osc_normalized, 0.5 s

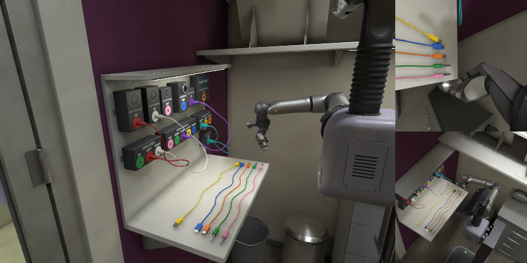R 347 -435 105, -40 23 -89, 48 -77 -42, 7, tips 13 25 104, 13 53 105, 5 36 62, -8 34 56. Base. Camera 164 662 534, 42 -86 -30, -90 -43 -4

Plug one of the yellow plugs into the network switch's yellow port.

[-0.008, 0.101, -0.210, -0.368, 0.062, 0.422, 0.83, 0.000, 0.000, 0.000, 0.000, 0.000, 0.000, 0.000, 0.000, 0.000, 0.000, 0.000, 0.000, 0.000, 0.000, 0.000]
